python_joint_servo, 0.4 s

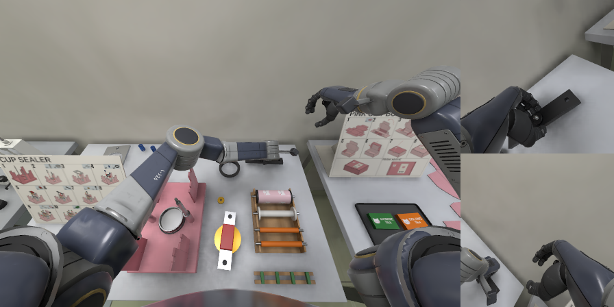R joints 74 82 -63 112 75 -69 20, 502 -271 1095, 25 7 -97, 93 25 25, 38, tips 15 21 124, 23 73 126, 6 74 126, -10 40 66, -21 39 60. L joints -21 76 -109 44 54 -52 84, 562 -174 778, -1 -4 -100, -100 9 1, 28, tips 14 -25 124, 20 -67 125, 4 -67 125, -12 -68 121, -28 -63 109. Torso joints 555. Base. Head 0 52. Camera 109 -2 1409, 61 0 -79, 0 -100 0
right.servo_j([1.293, 1.437, -1.093, 1.950, 1.311, -1.208, 0.348])
right.gripper.move(0.038)
right.move_thumb(0.015, 0.021, 0.124)
right.move_index(0.023, 0.073, 0.126)
right.move_middle(0.006, 0.074, 0.126)
right.move_ring(-0.010, 0.040, 0.066)
right.move_little(-0.021, 0.039, 0.060)
left.servo_j([-0.374, 1.322, -1.909, 0.760, 0.940, -0.916, 1.461])
left.gripper.move(0.028)
left.move_thumb(0.014, -0.025, 0.124)
left.move_index(0.020, -0.067, 0.125)
left.move_middle(0.004, -0.067, 0.125)
left.move_ring(-0.012, -0.068, 0.121)
left.move_little(-0.028, -0.063, 0.109)
torso.move(0.555)
base.move(0.000, 0.000, 0.000)
head.move(0.000, 0.908)

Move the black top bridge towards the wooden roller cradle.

right.servo_j([1.295, 1.436, -1.093, 1.950, 1.311, -1.208, 0.346])
right.move_index(0.023, 0.074, 0.126)
right.move_little(-0.021, 0.039, 0.059)
left.servo_j([-0.385, 1.313, -1.908, 0.744, 0.937, -0.918, 1.470])
left.gripper.move(0.013)
left.move_thumb(0.016, -0.063, 0.108)
left.move_index(0.020, -0.045, 0.117)
left.move_middle(0.005, -0.056, 0.121)
left.move_ring(-0.013, -0.062, 0.120)
head.move(-0.003, 0.906)
